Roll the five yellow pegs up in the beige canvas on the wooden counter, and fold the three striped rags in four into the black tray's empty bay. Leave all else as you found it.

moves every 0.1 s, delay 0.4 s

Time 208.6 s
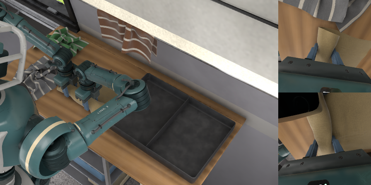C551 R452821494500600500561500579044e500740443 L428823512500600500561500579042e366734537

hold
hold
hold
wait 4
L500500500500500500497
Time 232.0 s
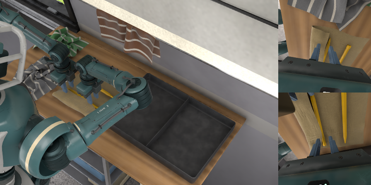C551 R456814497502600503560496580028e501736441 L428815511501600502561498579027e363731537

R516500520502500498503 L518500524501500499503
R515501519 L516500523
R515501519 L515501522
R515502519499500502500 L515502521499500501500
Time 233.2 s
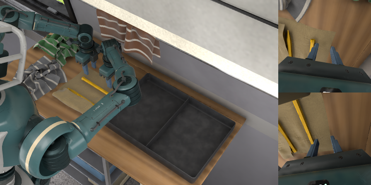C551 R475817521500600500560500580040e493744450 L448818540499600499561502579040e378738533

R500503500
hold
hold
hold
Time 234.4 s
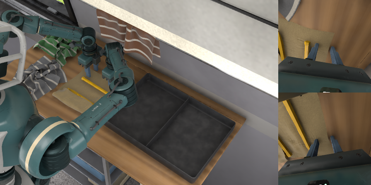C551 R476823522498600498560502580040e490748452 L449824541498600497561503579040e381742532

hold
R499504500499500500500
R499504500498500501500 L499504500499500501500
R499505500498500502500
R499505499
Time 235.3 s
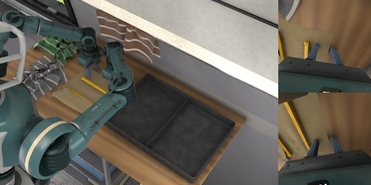C551 R476823522498600497561504579040e489748453 L449824541498600497561503579039e381743532

R497504497498500501491 L498504497499500501490
R497504497
L498504499
hold
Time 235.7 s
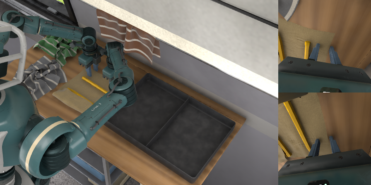C551 R477823523498600497561503579032e489748453 L450824542498600497561503579032e381743532

R498504497499499501490 L499504499500501501490
R497504497499499501490 L498504499500501501490
R499504498 L499504500500500500500
R500505499 L499504500500500500503
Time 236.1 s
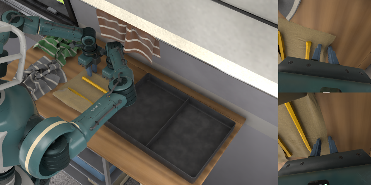C551 R477823523498600497561504579024e489748453 L449824541498600497561504580023e381743532

R500505499499500500494 L499504500500500500495
R500504498
R500504498499500500494 L499504500
L499504500500500501503
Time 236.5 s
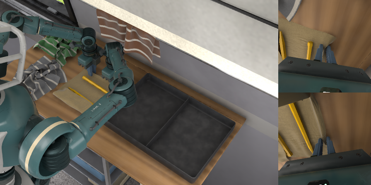C551 R476823522497600497560504580014e489748453 L449824541498600497561504579013e381743532

R501504500500500500495 L499504500500500501495
hold
R500505500
R500504500
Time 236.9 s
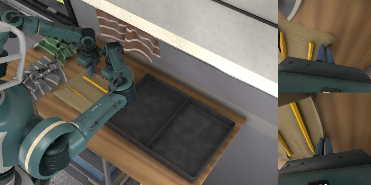C551 R476823522497600496560505580007e489748453 L449824540498600497561504579006e381743532

hold
hold
hold
hold
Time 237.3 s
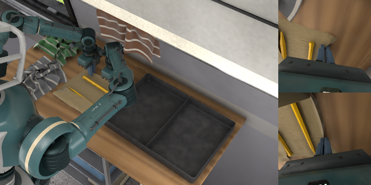C551 R476823522497600496560505580002e490748453 L449824540497600497561504579004e381743532

R500501499501500500500 L499501500501500499500
R499498499502500499500 L498498499502500498500
R499495498503501498500 L498494498502500498500
R499492498503501497500 L498491498503500498500
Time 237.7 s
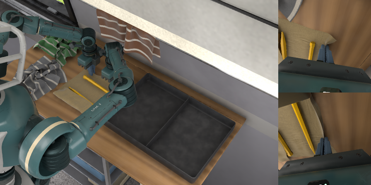C551 R476823522497600496560505580002e490748453 L449824540497600497561504579002e381743532

R499491498504500497500 L499491498503499498500
R498492498504500498500 L498492498503499497500
R498493497503500498500 L498493497503500497500
R497493497503500497500 L497493496504500497500
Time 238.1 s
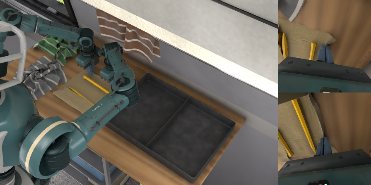C551 R475821521500600499561501579002e492747451 L448822540500600500561500579002e379741533

R498493496504500497500 L497492497504500497500
R497492495504500497500 L497493496504500497500
R496493495504500497500 L496493495504500497500
R495494494504500497500 L495493494504500497500
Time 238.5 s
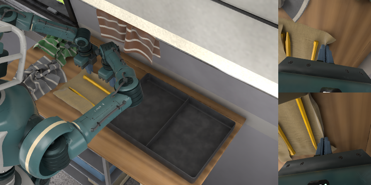C551 R474818520503600504561495579002e494743449 L447819539503600504561495579002e375738534

R495493494505500497500 L495494493504500497500
R495494493505500496500e504488495 L495494493505500497500e493489500
R494495492504500496500 L494495492505500497500e493489500
R493496491504500497500 L493496492504500497500e491492501
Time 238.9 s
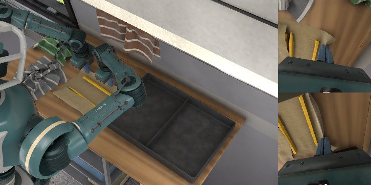C551 R473815518508599511560486579002e497740446 L446816537509599511560486579002e372734535

R493497491504500498500 L492498491503500497500e492494501
R492498490503500498500 L492498489503500497500
R491498488502500498500 L491498488503500498500
R490498487502500498500 L490498487502500499500
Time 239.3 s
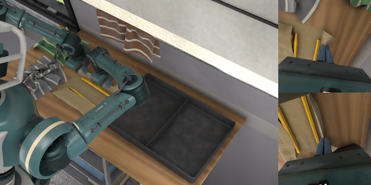C551 R470812514514597518559477577002e499735444 L443813533514597518559477577002e368730535

R490498487502500498500 L490498487502500498500
R490498487503500498500 L490499487503500498500
R490499487503500498500 L490500487503500498500
R490500487502500498500 L491500487502500498500
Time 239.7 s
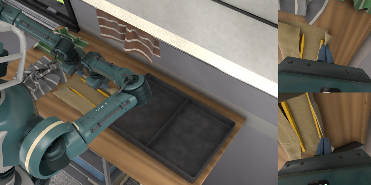C551 R467811509517596522559472576002e500733442 L439812529517596522558472576002e365728536

R490500488501500499500 L491500488502500499500
R491500488502500499500 L491501489502500499500
R492501488502500499500 L491501488502500499500
R492502489501500499500e497495502 L491501489
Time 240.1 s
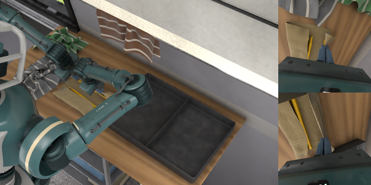C551 R462810504520594526558467575002e501731441 L435812523521594526557467575002e363727536

R492502490501500499500e497496503 L492502490501500499500e500498499
R492501490502500499500 L493502490501500498500
R492502490501500499500 L494502490502500499500
R493502491501500499500 L493502491502500499500
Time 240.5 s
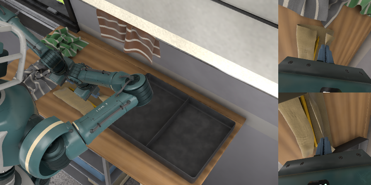C551 R458811498521593529557464574002e501731440 L431812517522593529557464574002e361727536

R493503492501500499500 L493503491
R494503493501500499500 L494503492
R497501495 L497502496501500500500
R499500498 L499500499
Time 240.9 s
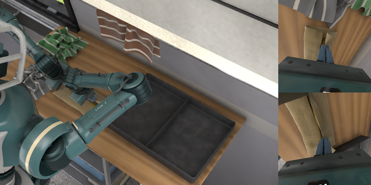C551 R455811494523592531557462573002e500730441 L428813513524592531556461573002e362727536

hold
hold
hold
hold
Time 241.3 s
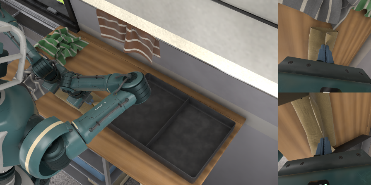C551 R453812492524592532556460573002e500730442 L426813511524591532555460573002e362728536

R498501498501500499500 L498501498500500499500
R496501496 L496502495501500499500
R495502494501500499500 L495502494
R495502493502500499500 L496502493501500499500
R495502493 L495502493502500499500
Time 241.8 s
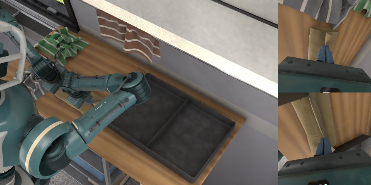C551 R453812492524592532556460573002e500730442 L426813511524591532555460573002e362728536

R494502492501500499500 L494502493502500499500
R494503492501500499500 L494503492501500498500
R494503492502500499500 L494504492501500498500
R494504492502500498500 L494504492502500499500
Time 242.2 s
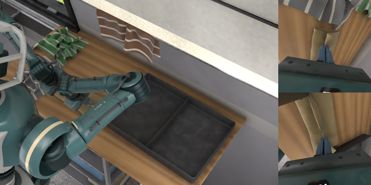C551 R451813490525591533556458572002e499731443 L424814509525591533555458572002e363729536

R494505492502500498500 L494504493503500499500
R494505493502500499500 L494505493502500499500
R495504493502500499500 L495505493502500499500
R495504493502500498500 L495505493502500499500
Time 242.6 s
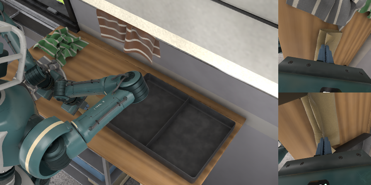C551 R448814486527589536555455571002e498732445 L421815505528589535554455571002e364731537

R494505493502500498500 L495505492502500498500e509505499
R495505493 L495505493502500498500
R496505494502500499500 L496505494
R496505495 L496504495501500499500
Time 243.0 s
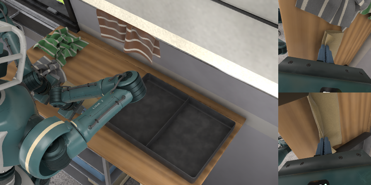C551 R446816483529588538554452569002e496735447 L419817502529588538553452570002e367734536

R496504496501499499500e495501505 L496504496502500499500
R498502497
hold
hold
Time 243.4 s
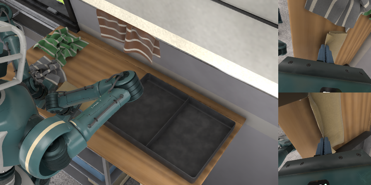C551 R444818480531586541553449568002e493737449 L417819499531586541552449568002e370737536

hold
R501498502499501501500 L501498501498500501500
R502496503497501502500 L502495502497500502500
R503494503496500503500 L502494503496500503500
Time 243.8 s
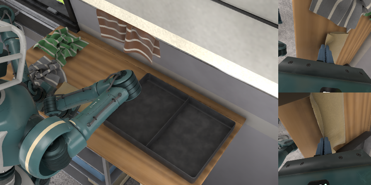C551 R443819479531585542552448568002e492738451 L416820498532585542551447568002e371739536

R502494502495500503500 L502494503495500504500
R501493502495500504500 L502494502495500504500
R501493501495500504500 L501493502495500504500
R501493500495500504500 L500493501494500504500
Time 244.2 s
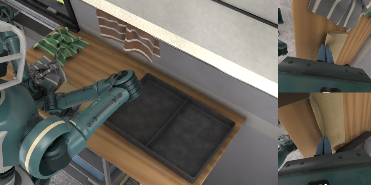C551 R443818479530587540553450568002e493737450 L416819498531586540552450569002e370737536

R500493500494500504500 L500493499494500504500
R499493499494500504500 L499493498494500504500
R499493498494500504500 L498493498494500505500
R498494497495500505500 L497494498494500505500
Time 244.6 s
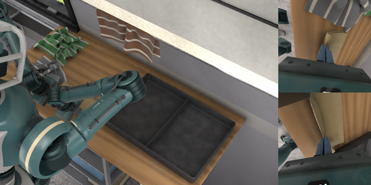C551 R444815480525591533556458572002e496734446 L417817499525591533555458572002e366732536

R497495497495500505500 L498494497495500504500
R497496496495500504500 L497496495495500503500
R496497495495500503500 L496497494495500504500
R495498494495500503500 L496498494495500504500e499495499
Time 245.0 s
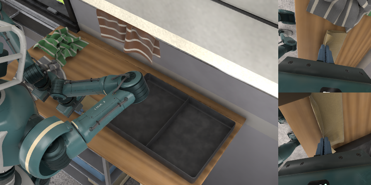C551 R444812479520595525558468575002e498732444 L416814499519595525558469576002e362728536

R495499494496500503500 L496499495496500503500
R497500496498500502500 L497500497
hold
hold
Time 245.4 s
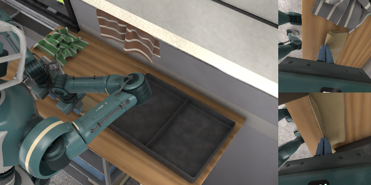C551 R442810478514597518560478577002e500731442 L415812497513598517559478578002e360727536

hold
hold
hold
hold
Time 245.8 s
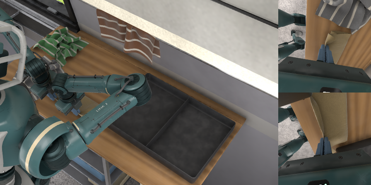C551 R441810476511598514560482578002e500732441 L414811495511598514560482578002e360726536

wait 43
R499500498 L499500498
R498500497 L498500497
R497500496 L497500496
R497500496e499497501 L497500496
R496500495e498497502 L497500496
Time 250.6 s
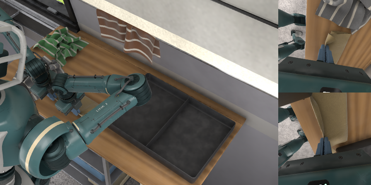C551 R441810476511598514560482578002e500732441 L414811495511598514560482578002e360726536

R496500495e498498502 L497500496
R496500495 L497500496
R497500496 L497500496
R497500496 L497500496
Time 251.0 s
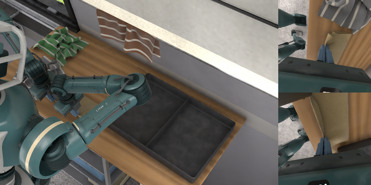C551 R440810474511598514560482578002e500731442 L413811494511598514560482578002e360726536

R498500497 L497501497
R499500498
hold
hold
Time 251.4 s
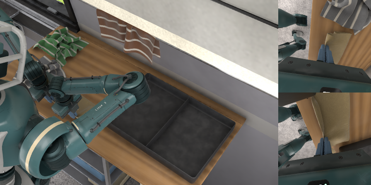C551 R438810472511598514560482578002e499731443 L412811492511598514560482578002e361726536

hold
hold
hold
R499501500 L500501499501500499500
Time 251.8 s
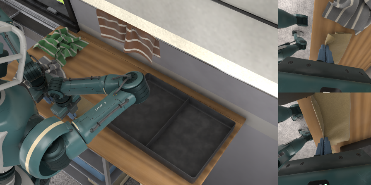C551 R438810471511598514560482578002e499731443 L411811491511598514560482578002e361726536

R499503500502500499500 L499503499502500499500
R499505499503500498500 L499505499502500498500
R499506499503500497500 L499506499503500498500
R500507500503500497500 L499507499503500498500
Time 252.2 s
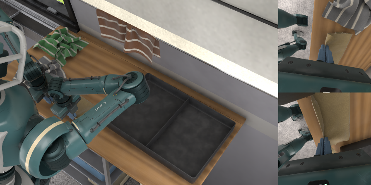C551 R438810471511598514560482578002e499731443 L411811491511598514560482578002e361726536

R500508500503500498500 L499508500504500497500
R500509500504500498500 L500508501504500497500
R500509500504500497500 L500509500503501497500
R500509500504500497500 L500510501503500498500
